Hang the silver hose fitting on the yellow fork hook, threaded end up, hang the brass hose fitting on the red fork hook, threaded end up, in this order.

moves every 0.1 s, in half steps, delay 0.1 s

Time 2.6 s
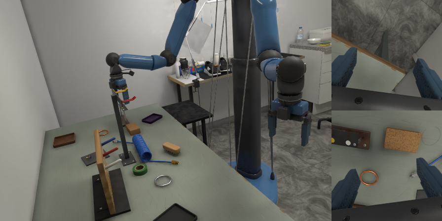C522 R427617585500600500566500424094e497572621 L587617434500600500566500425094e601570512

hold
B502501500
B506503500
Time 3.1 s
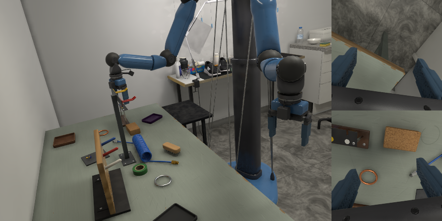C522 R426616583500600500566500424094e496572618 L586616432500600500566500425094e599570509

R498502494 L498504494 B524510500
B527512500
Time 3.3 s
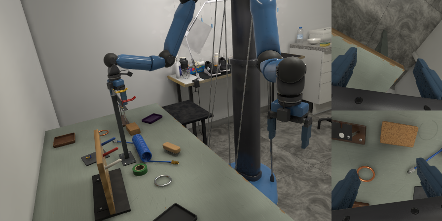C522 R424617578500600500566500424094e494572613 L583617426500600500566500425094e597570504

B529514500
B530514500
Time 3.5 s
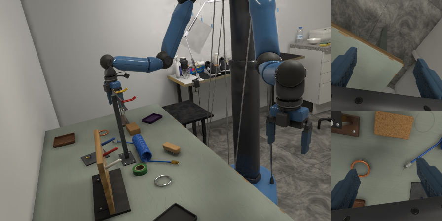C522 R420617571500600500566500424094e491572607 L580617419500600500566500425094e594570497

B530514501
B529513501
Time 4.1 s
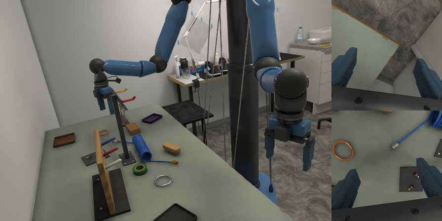C522 R413617553500600500566500425094e483572590 L573617402500600500566500425094e587570481

hold
hold
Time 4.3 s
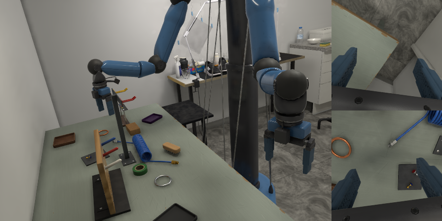C522 R412617552500600500566500425094e483572589 L572617401500600500566500425094e586570480

hold
hold
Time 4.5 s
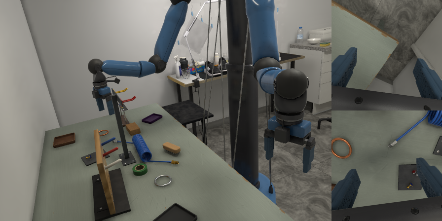C522 R413617553500600500566500425094e483572589 L573617402500600500566500425094e586570480

hold
hold
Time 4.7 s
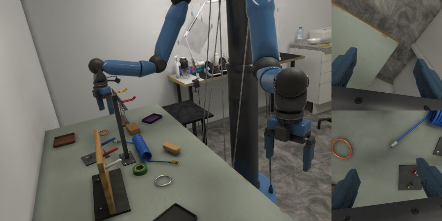C522 R413617554500600500566500425094e483572589 L573617403500600500566500425094e586570480

R499506499500506500460 L485506513500506500460
R501510501501512499460 L470510532499512501460
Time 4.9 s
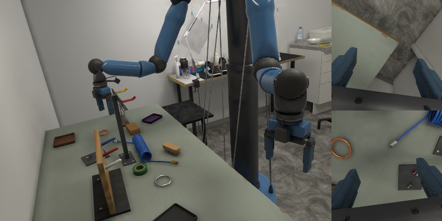C522 R412617553500600500564500423094e483572589 L571618403500600500564500423094e586571481

R503516503501520499460 L452516551499518501460
R500520500501524499460 L438520563499524501500
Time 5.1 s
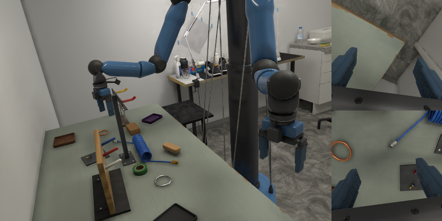C522 R413619553500600501559500419077e483572589 L566619408499600499559500419093e585573486

R500524500500526497469 L432522568500526503500
R499524499500526497500 L432524568500526503467
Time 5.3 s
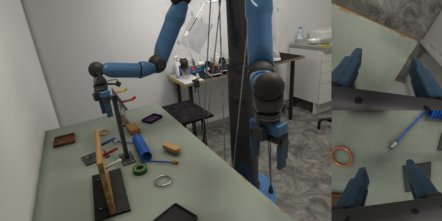C522 R413622553502600501550500414052e482572589 L559622416499600499551500414064e583576492

R500524497501526499500 L431526567500526503500
R500522497501528499500 L434526567500526503500
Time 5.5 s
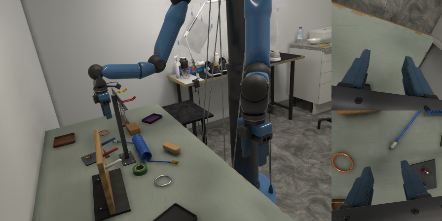C522 R413625553503600501541500409046e482571589 L551625424498600499542500409054e582578498

R501522499500528497500 L434524567500526503500
R501522499500526497500 L432522568500526503500
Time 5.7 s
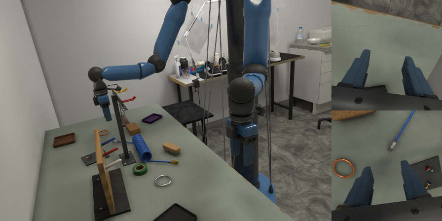C522 R413627552504600501531500405046e482571588 L544627431497600499532500405054e581580502

R501524499501526499500 L432522568500526503500
R501524499501526499500 L432524568500526503500
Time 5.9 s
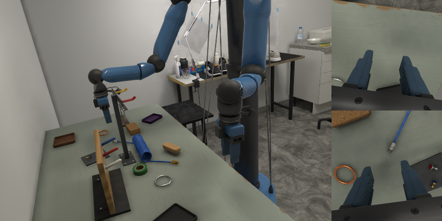C522 R413630552505600501521500402046e481571588 L536630439496600499523500403046e581581506

R500522497500526497500 L432524568501526504500
R500522497500526497500 L432524568501526504500
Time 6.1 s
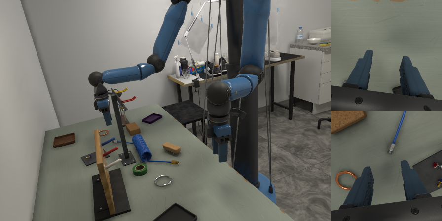C522 R413632552506600501514501401046e481571588 L530632444496600499515500401046e580581508

R500524497499526499500 L434524567501526504500
R501524499499528499500 L435524568501526504500
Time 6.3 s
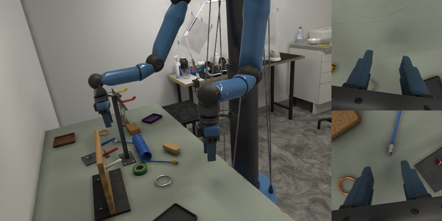C522 R413635552507600500501500400046e480570588 L521635454494600500503500400046e579582512

R501522499500528497500 L433524570500526503500
R501522499500526497500 L432524568500526503500
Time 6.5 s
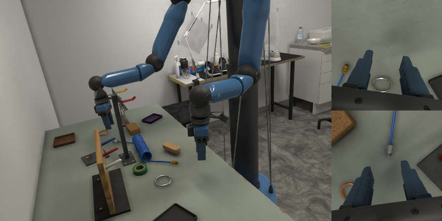C522 R413638552508600500490500400046e479569588 L514638461493600501492500400046e578582514

R500524497499526499500 L432522568501526504500
R500524497499526499500 L434522567501526504500
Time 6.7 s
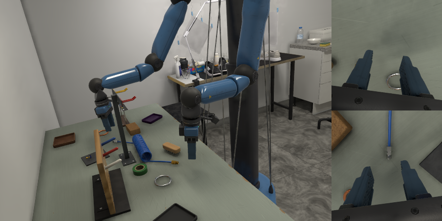C522 R413640551509600499483500402046e479569587 L508640467493600501485500401046e577582514

R500520497499524499500 L440522561501524504500
R500518497499520499500 L446518553503520503500
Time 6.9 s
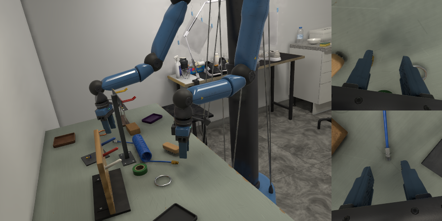C522 R413643551509600497471500404046e478569587 L499644476491600502473500404046e573581516

R503514497500516497500 L459512541501516501500
R501510499500512500500 L474508528501512501500
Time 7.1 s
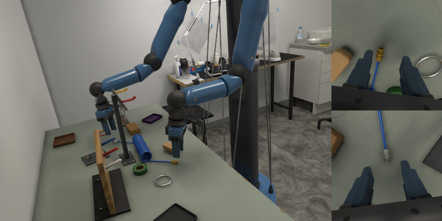C522 R413645551510599497465500406046e477568587 L494645481491600503467500406046e570580516

L486504515
L496500504
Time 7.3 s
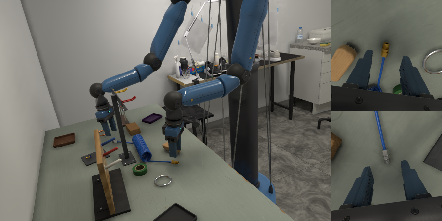C522 R413646551510599496462500407046e477568587 L492646483491599504465501407046e569580516

hold
hold
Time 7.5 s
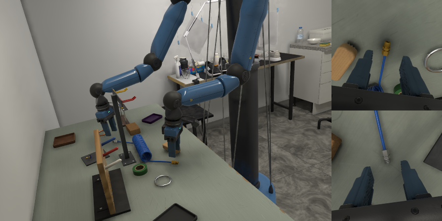C522 R413646551509599496462500407046e477568587 L492646483491599504465501406046e569580516

hold
hold
R501514499500498500500 L503514500499500501500
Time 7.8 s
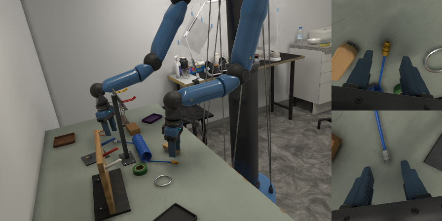C522 R413646551509599496462500407046e477568587 L492646483491599504465501406046e569580516

R504528499499496499500 L504528502
R506536498499496499500 L504538502
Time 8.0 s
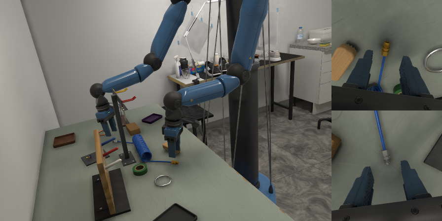C522 R413648551510599496463500407046e477568587 L493648483490599504465500406046e570580516

R503540497500498500500 L499540501
R504538499 L499538501
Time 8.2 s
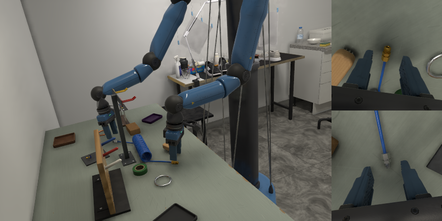C522 R414652550510599496465500406046e475566586 L493652483490599504465500406046e569580516

R504532499 L499532501
R503522497 L499522501
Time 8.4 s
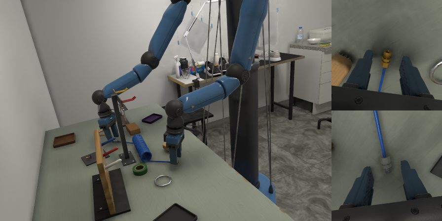C522 R414655550510599496465500406046e474565585 L493656483490599504465500406046e568580516

R503512500 L499512501
R500504500
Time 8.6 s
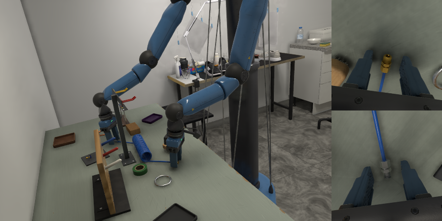C522 R415658550510599496465500406046e473564584 L493658483490599504465500406046e568579515

R500502500 L500500500
hold
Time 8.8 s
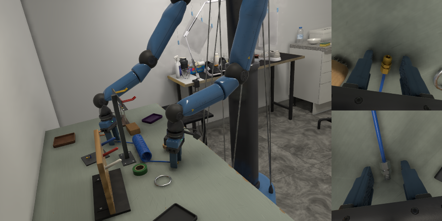C522 R415659550510599496465500406046e472563584 L493659483490599504465500406046e567579515

R501500501500498500460 L500500500500500500460
R501500501500498500460 L500500500500500500460
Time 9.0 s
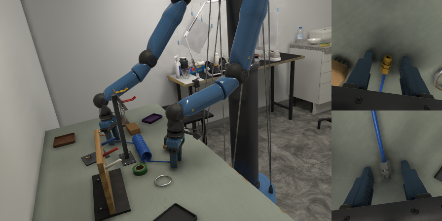C522 R415659550510599496465500406046e472564584 L493659483490599504465500406046e567579515

R500500500500500500460 L500500500500500500460
hold
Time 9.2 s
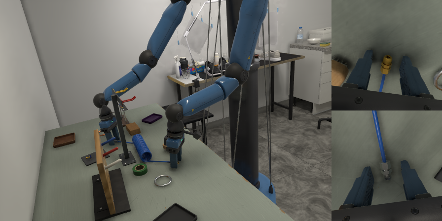C522 R415659550510599496465500406046e472564584 L493659483490599504465500406046e567579515

R500500500500500500460 L500500500499500501460
R500502500500500500470
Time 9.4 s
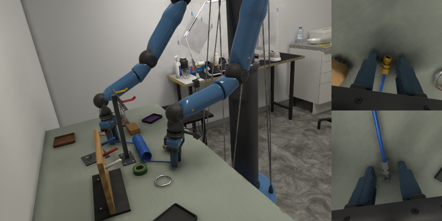C522 R415659550510599496465500406022e472564584 L493659483490599504465500406019e568579515

L500500500
hold
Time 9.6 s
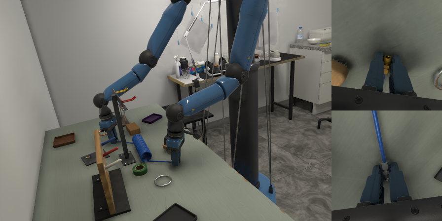C522 R415659550510599496465500406015e472564584 L493659483490599503465499406015e568579515

hold
hold
R500494503501496501500 L500492500499506496500
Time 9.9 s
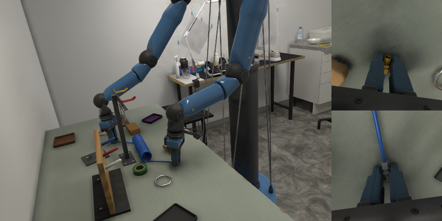C522 R415659550510599496465500406015e472564584 L493659483490599503465499406015e568579515

R500484506502492506500 L499482501498514491500
R500472506503488513500 L496470501495522486500
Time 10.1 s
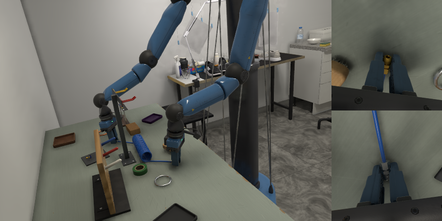C522 R415658550509600497467500406015e475566585 L493658483492600503462500408015e567579515

R504466507505486514500 L499464501493528483500
R505462509505486517500 L498462504490530482500
